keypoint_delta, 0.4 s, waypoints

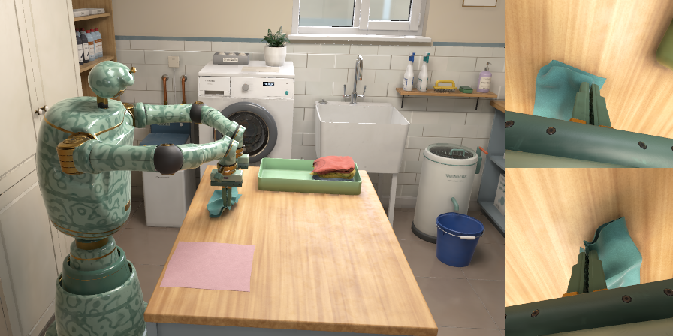R -82 730 1544, 0 100 1, -100 0 6, 3. L -61 729 1717, 1 100 -2, 100 -1 -9, 2. Base. Camera 778, 0 36 93, 100 -1 0

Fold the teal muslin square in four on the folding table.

R501511497496500499505500498 L503511526503500502494500502 B500500500
